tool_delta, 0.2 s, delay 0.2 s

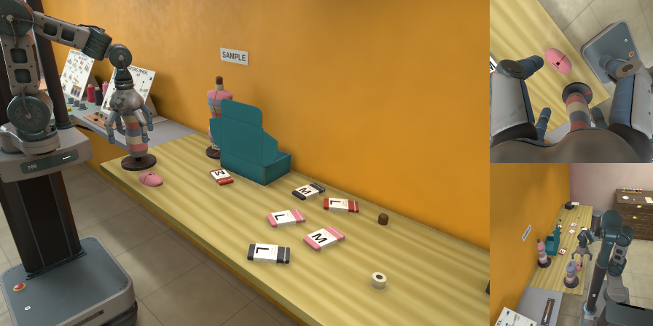R -398 447 1158, -1 100 1, -76 -1 65, 132, tips 0 -75 157, 75 0 157, 0 76 158, -76 0 158. Base. Camera 634, 0 44 90, 100 1 0

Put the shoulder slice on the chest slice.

R478464601501500499501t500500500i500500500m500500500r500500500 B500500500
